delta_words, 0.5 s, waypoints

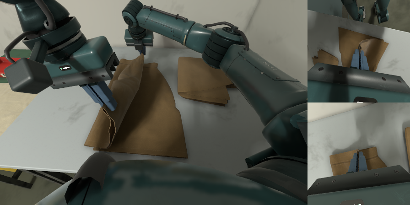R -53 322 604, 6 88 47, 100 -2 -8, 4. L -93 211 182, 26 96 -2, -96 26 9, 2. Base. Head -20 49. Camera 1223, 0 75 66, 100 0 0

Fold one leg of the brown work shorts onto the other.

R left 45 up 1 near 6 ccw 4 close 4 L left 17 near 7 ccw 3 close 2 B500500468 E500499
